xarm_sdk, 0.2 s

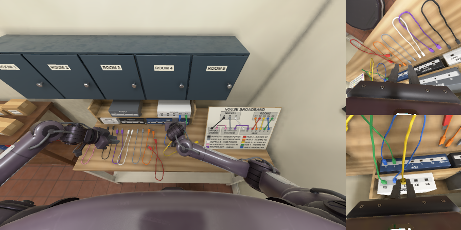R 541 -13 164, 74 -1 -68, 2 100 0, 14. L 412 317 183, 32 -33 -89, 71 70 0, 24. Base. Head 0 52. Camera 130 3 769, 61 0 -79, 0 -100 0
right.set_servo_cartesian([541.2, -12.7, 164.2, 179.7, 47.4, 178.9])
right.set_gripper_position(108)
left.set_servo_cartesian([411.6, 317.0, 183.0, -179.8, 27.2, 134.5])
left.set_gripper_position(183)
base.move(0.0, 0.0, 0.0)
head.move(-0.1, 52.0)

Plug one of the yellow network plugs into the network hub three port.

right.set_servo_cartesian([553.1, -10.1, 134.1, 179.8, 47.9, 179.0])
right.set_gripper_position(1)
left.set_servo_cartesian([411.4, 316.7, 183.3, -179.8, 27.2, 134.5])
